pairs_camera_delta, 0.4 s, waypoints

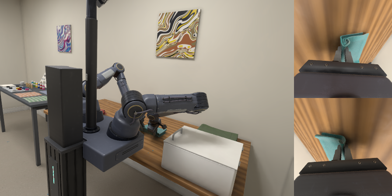R 60 260 1187, 9 72 69, -56 61 -56, 10. L -31 236 1252, 37 79 49, 55 -61 57, 11. Base. Camera 550, 8 -97 -23

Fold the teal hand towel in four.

R: position x=-1 y=+2 z=-1 rotation rx=-0.6 ry=-0.2 rz=-0.1 grip=-3 | L: position x=-2 y=+2 z=+0 rotation rx=-0.3 ry=-0.1 rz=+0.5 grip=-2 | base forward=+0 left=+0 turn_left=+0.0
